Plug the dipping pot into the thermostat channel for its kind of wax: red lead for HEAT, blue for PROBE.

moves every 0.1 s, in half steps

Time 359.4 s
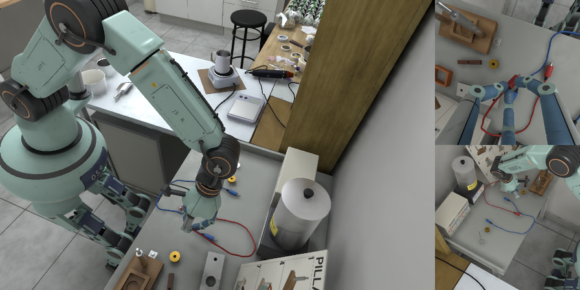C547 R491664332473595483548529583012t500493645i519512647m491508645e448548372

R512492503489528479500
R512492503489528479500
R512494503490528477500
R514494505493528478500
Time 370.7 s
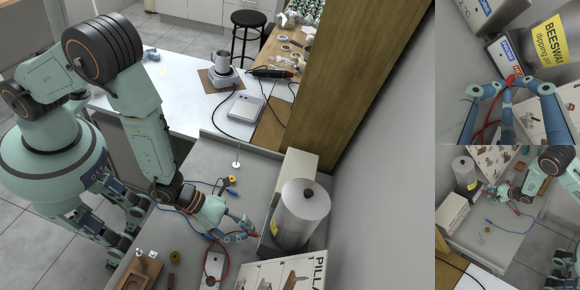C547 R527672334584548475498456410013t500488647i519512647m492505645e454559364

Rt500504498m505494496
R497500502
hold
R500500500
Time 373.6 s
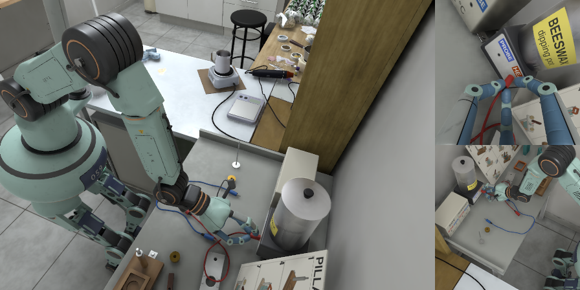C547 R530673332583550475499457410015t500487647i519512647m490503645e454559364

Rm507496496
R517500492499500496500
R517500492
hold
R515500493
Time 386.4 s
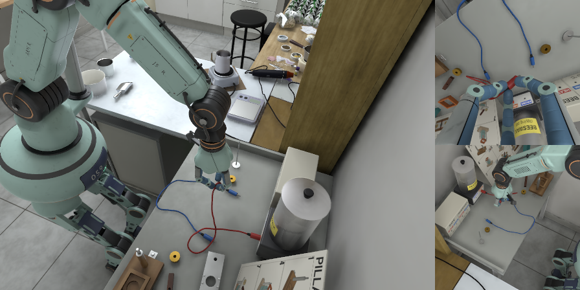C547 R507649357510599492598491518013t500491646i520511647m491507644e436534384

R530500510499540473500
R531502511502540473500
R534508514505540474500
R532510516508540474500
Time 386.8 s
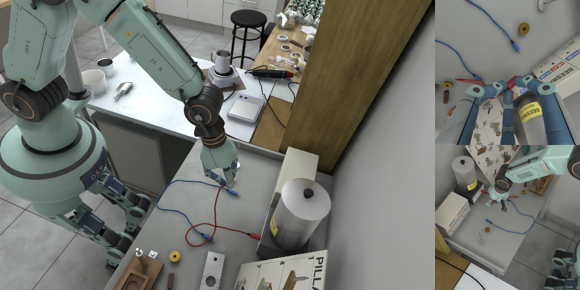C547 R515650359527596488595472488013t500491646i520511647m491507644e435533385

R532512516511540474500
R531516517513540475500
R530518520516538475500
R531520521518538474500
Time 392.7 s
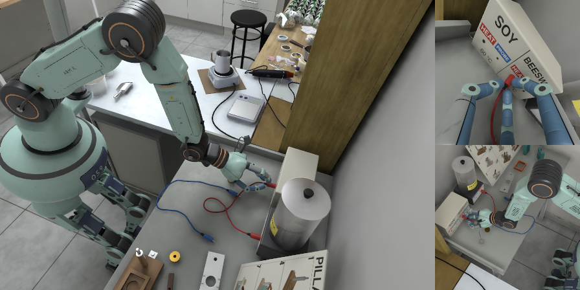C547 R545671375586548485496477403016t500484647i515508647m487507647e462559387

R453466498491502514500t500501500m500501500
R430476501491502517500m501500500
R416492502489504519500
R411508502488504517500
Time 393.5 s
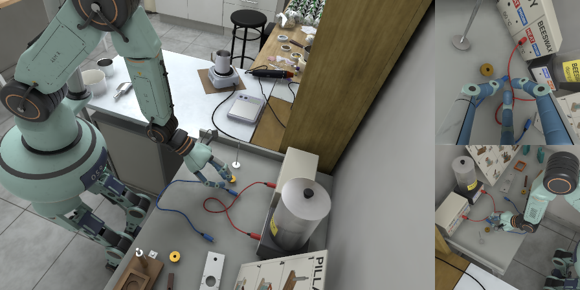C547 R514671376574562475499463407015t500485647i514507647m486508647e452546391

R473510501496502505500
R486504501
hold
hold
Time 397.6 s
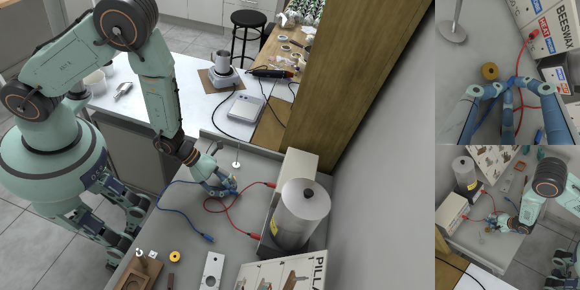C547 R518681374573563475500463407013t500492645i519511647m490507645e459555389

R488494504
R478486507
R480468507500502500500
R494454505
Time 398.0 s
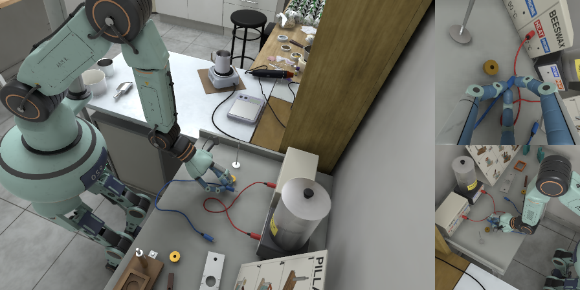C547 R515677375573563474499463407013t500492645i519511647m490507645e456551390

R521464494
R551480484
R565492480
R565498483
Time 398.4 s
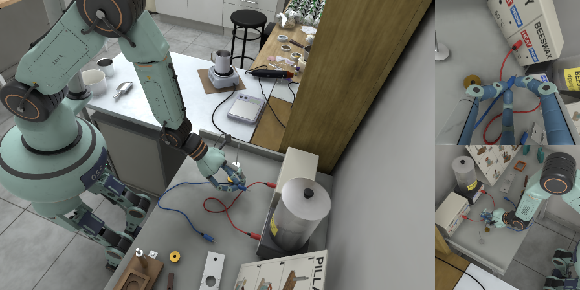C547 R525672372573563474499463407013t500492645i519511647m490507645e454548390

R562502483
R558504483
R545504486
R530502493
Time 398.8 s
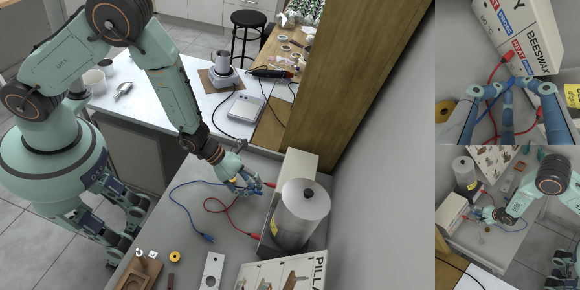C547 R537672369573563474499464407013t500492645i519511647m490507645e457552388

R515500496
hold
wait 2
R502502499
R505502496499496498500
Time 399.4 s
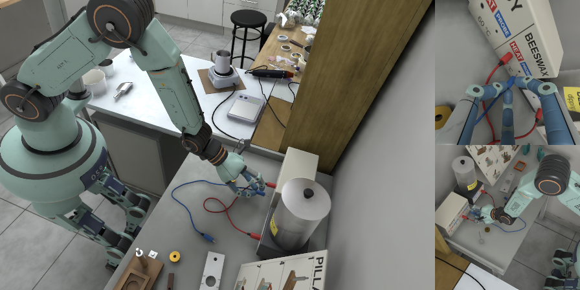C547 R538673368573563474499463407013t500492645i519511647m490507645e457553388

R508502494498494497500
R509500496500496497500
R509500496
R511498494
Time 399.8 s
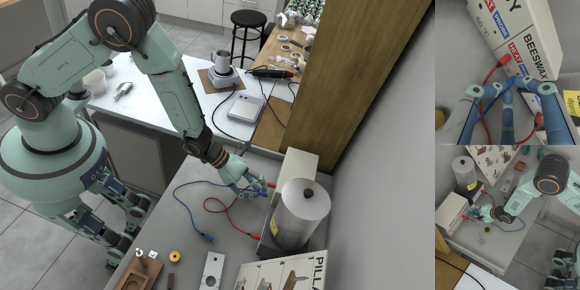C547 R540673367575562476501463407013t500492645i519511647m490507645e458554387

R511498494
R509498496
R509498496
R511498494
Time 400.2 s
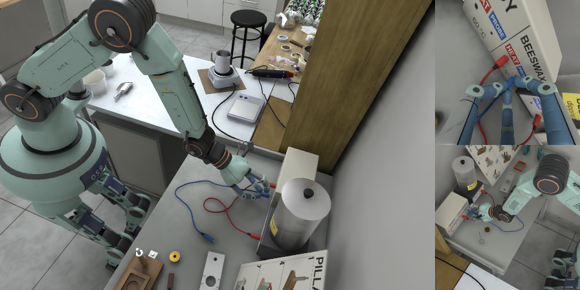C547 R541672366575562476501463407013t500492645i519511647m489506645e458555386

R511500494
R511500494
R509502496
hold
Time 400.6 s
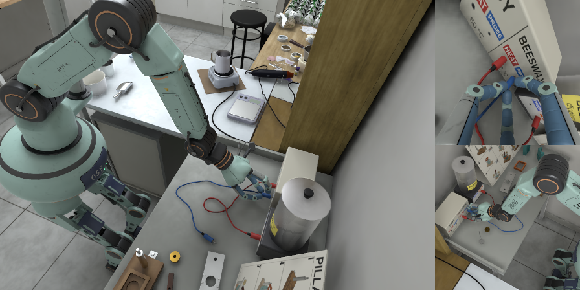C547 R542672366575562476501463407013t500492645i519511647m489506645e458555386

hold
R511500494496498491500
R517500492491496482500
R520502490490496480500m505498498
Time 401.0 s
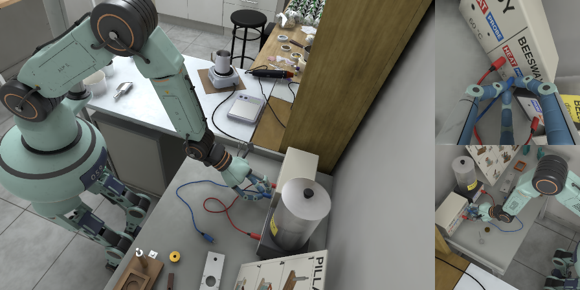C547 R543672366578557476500461408013t500492645i519511647m488505645e460557385

R523500487490496480500
Rm505498498
R517500492498500494500
R517500492499500496500
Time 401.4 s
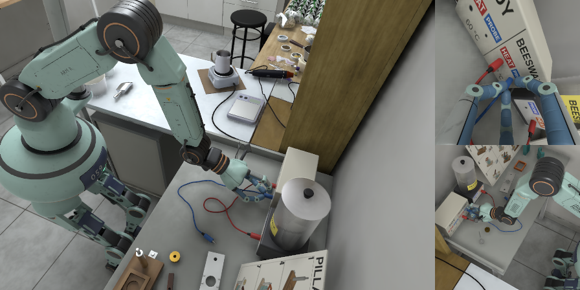C547 R544672365583550475499457410014t500491645i519511647m487504645e462560385

hold
hold
R504502499
R494504505
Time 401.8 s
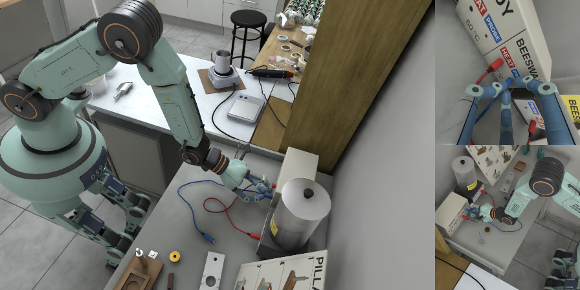C547 R544672365584549475499457410014t500491645i519511647m487504645e462560385

R494506505
Rm504496498
hold
hold
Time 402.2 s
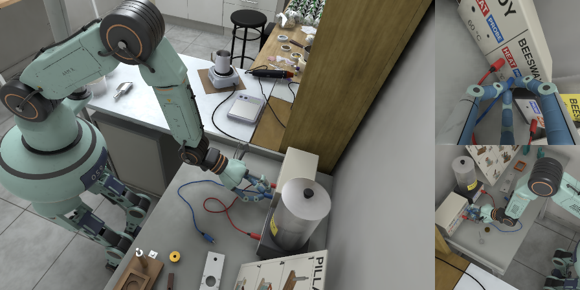C547 R543673366584548475498457410013t500492645i519511647m488506645e462560385

R492492503500502503500t500491502i493496500m498502501
R484480505500504507500t500490503m498502502
R467466503504506512500t500490503i494497500
R452458496505508514500t500498501m499501501
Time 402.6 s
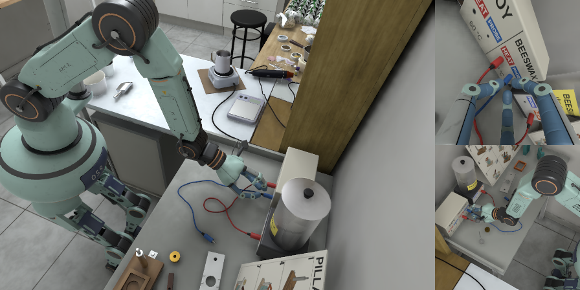C547 R540670366582552474498457410015t500485647i514508647m487507647e458554387

R434462483505510514500
R420474468504512512500t500502499
R416486456503512508500
R415496452504512505500
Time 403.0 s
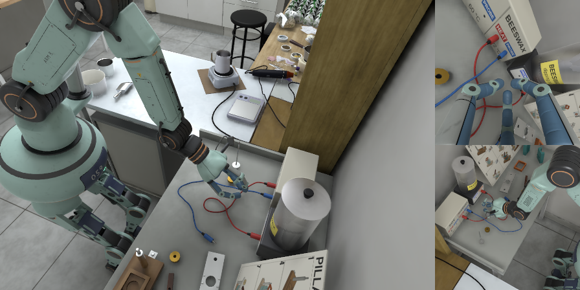C547 R525663361574559470495460408015t500484647i513508647m487508647e448543385

R414500450502510506500
R417504450501510504500
R418512452501512504500
R422522454502510506500
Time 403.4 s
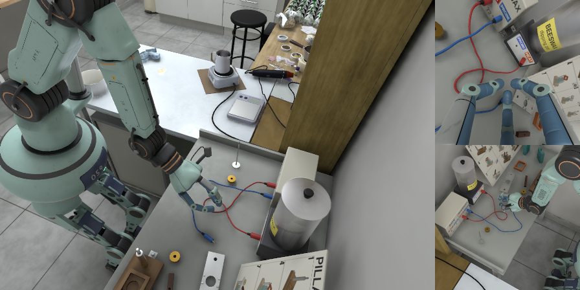C547 R504664349569563464488461409015t500485647i513508647m487508647e442540379

R435532461502510506500
R448538469502508506500
R465532481502506503500
R481522489501504502500
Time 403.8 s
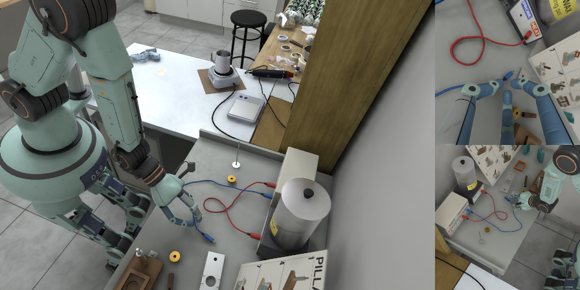C547 R492671342565566462484463409015t500485647i513508647m487508647e443544372

R492512496
hold
R500500500
hold
R502500499
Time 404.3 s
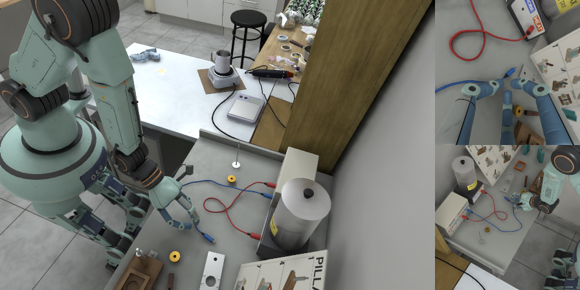C547 R491673341564566461484463409015t500485647i513508647m487508647e444545371

R508502497499502498500
R516508491498506497500
R528516484497510492500
R534522482497514490500
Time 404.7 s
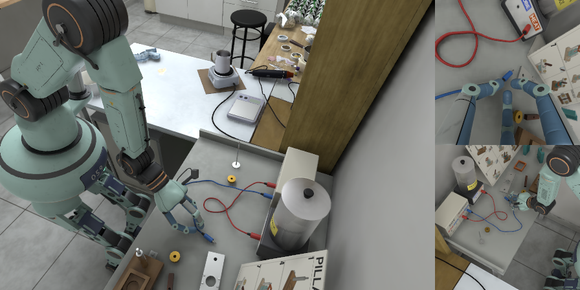C547 R494675339565564458479462410015t500485647i513508647m487508647e448548371

R528524484497512492500
R519526488496506495500
R510522493
R503516498
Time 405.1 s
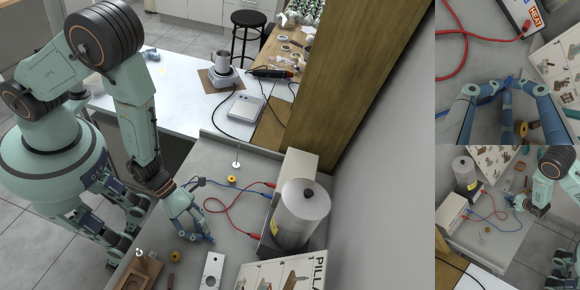C547 R499680336565560453472461412015t500485647i513508647m487508647e454555370

R500508500
hold
hold
Rt500507499i503501500m506496497
hold
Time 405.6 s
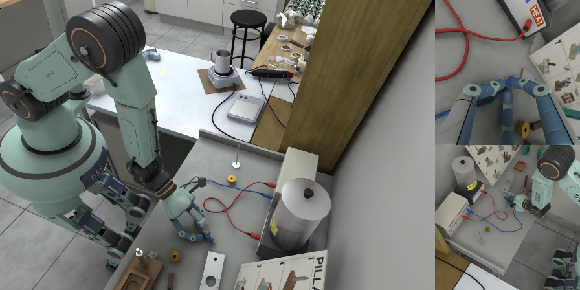C547 R499681336565560453472461412011t500488646i514508647m489507646e454556369

Rm505496497
Rt500503499i503502500
hold
Ri503502500m502497499
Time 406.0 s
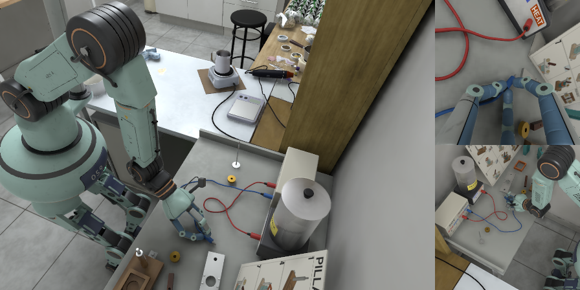C547 R499681336565560453472461412011t500490646i517510647m491507645e454556369

Ri503502500
hold
hold
Rt500509496m505495497
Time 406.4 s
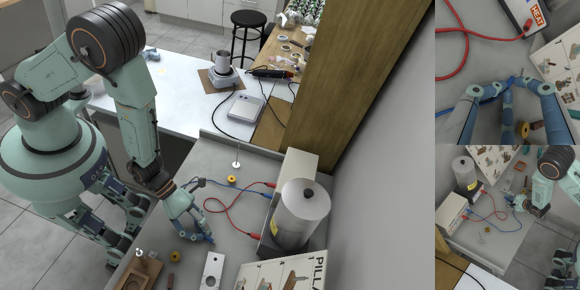C547 R499681336565560453472461412013t500490646i519511647m490507646e454556369

hold
hold
Rt500506497
Rt500505497m505493496
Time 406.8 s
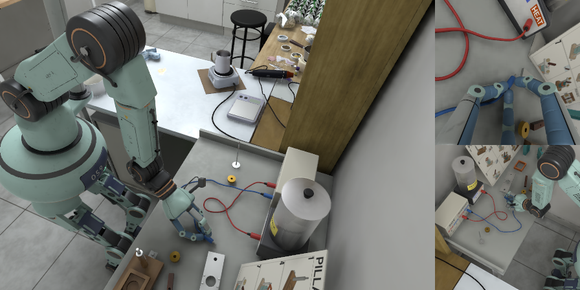C547 R499681336565560453472461412012t500493645i520511647m491508646e454556369

hold
hold
hold
hold
R503488500
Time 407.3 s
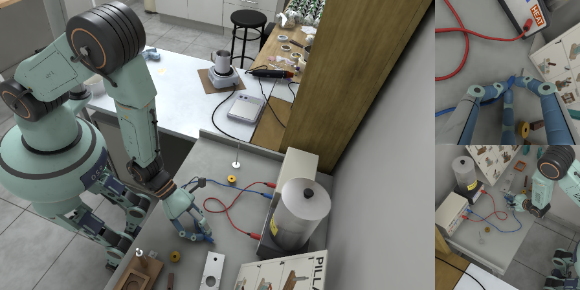C547 R499681336565560453472461412012t500493645i520511647m491508646e454556369

R507474502502498499500
R519458508500494500500
R533448517500490500500
R552452531500484500500
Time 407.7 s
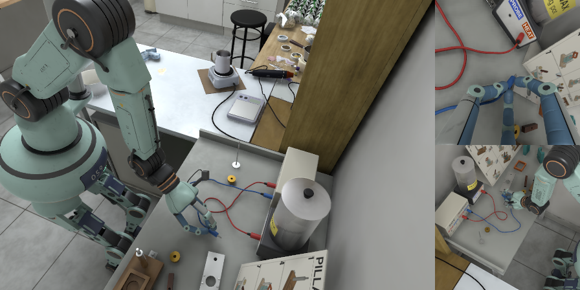C547 R503672338567560456476462411012t500493645i520511647m491508646e449549373

R568468539500482500500
R579488540500482500500
R579504538500482500500
R571514524500484500500
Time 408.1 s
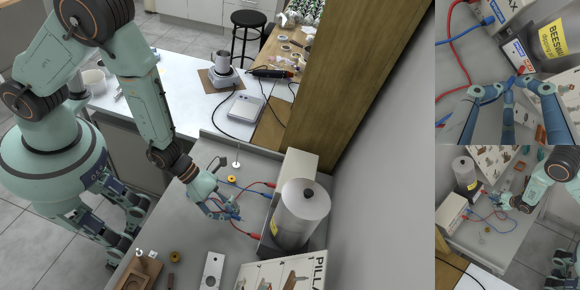C547 R519669347572560465488461409012t500493645i520511647m491508646e450548378

R559518511499488498500
R540516502500492500500
R524512499500494500500
R510506497
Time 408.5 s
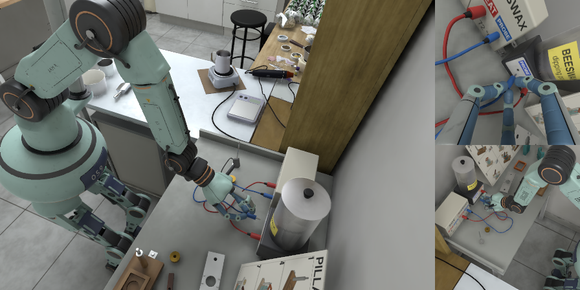C547 R529672348574560470494461408012t500493645i520511647m491508646e454553377

hold
hold
R500500500
R504500499
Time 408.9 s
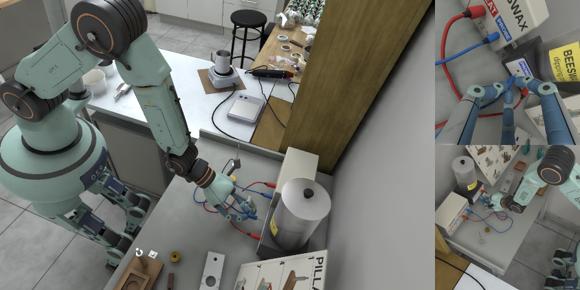C547 R530672348574560470494461408012t500493645i520511647m491508646e455553377

R509502496
R511502494499500498500
R511500494
R509500496
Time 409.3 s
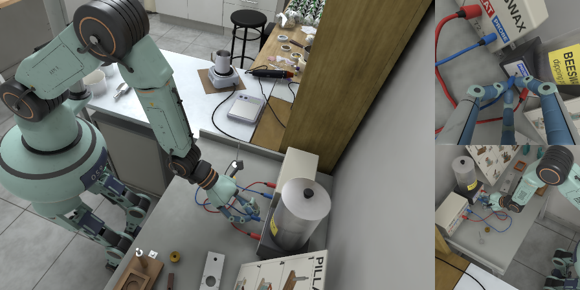C547 R532673347575559470494460408012t500493645i520511647m491508646e456554377

R509500496
R511498494
R509498496
R509498496
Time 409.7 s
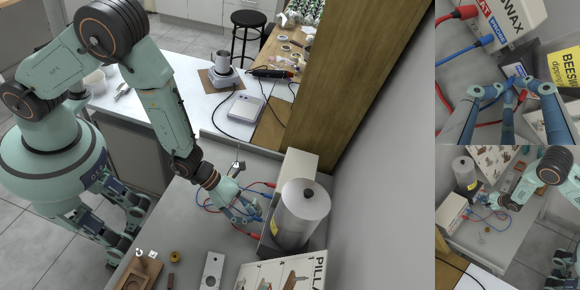C547 R533672347575559470494460408012t500493645i520511647m491507645e456555376

R511498494
R512500493
hold
hold
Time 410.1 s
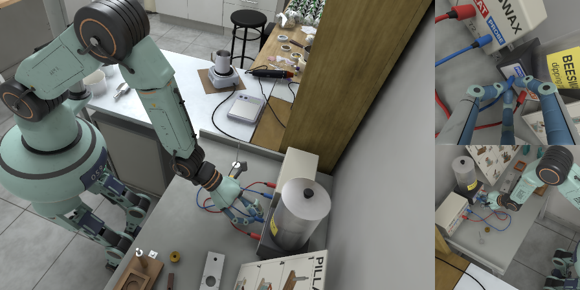C547 R534672346574559470494460408012t500493645i520511647m490507645e456555376

hold
hold
R512500493497496492500
R517500489495490486500m506494496
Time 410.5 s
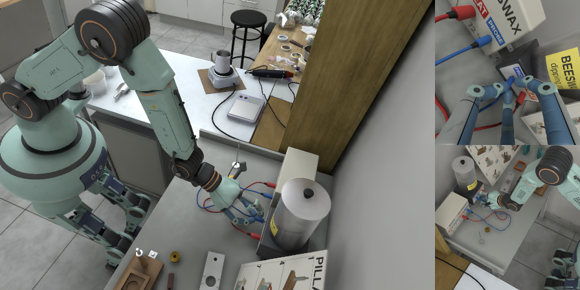C547 R535672346577557471495459409012t500493645i520511647m490506645e456556376

R520500487494486482500
R525500486494486482500
hold
hold
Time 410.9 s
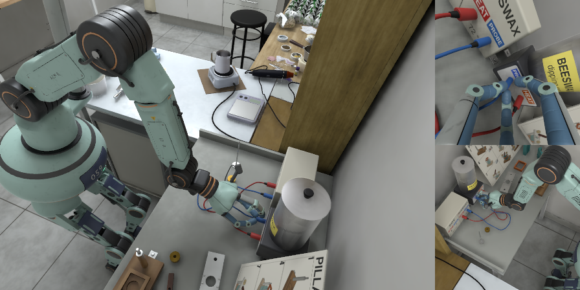C547 R536672345583550475499457410013t500492645i520511647m488504645e457559372

hold
R506502501498500497500
R495504506
R495506506
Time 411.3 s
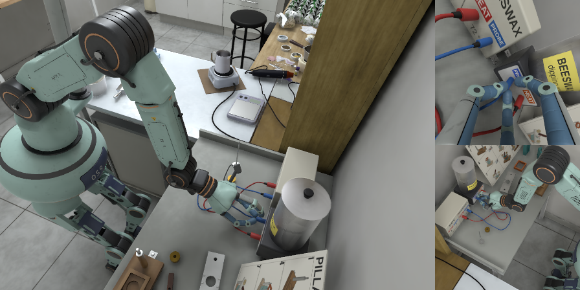C547 R535673346584549475498456410012t500493645i520511647m489507645e458559372

Rm507494496
Rt500504498m506493496
Rm506492496
R497498502t500488502i498499500m492503501
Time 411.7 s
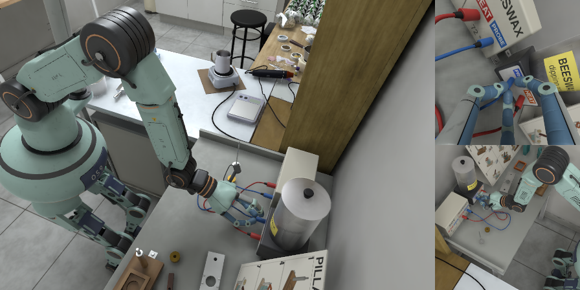C547 R535673346584548475498456410012t500493645i520511647m489507645e458560372

R492490503501500502500t500473502i507504500m481510501
R485480507502502503500t500468501i507504500m479511501
R474462509501504504500t500484500m487507500
R464450515502504506500t500498500m497502500
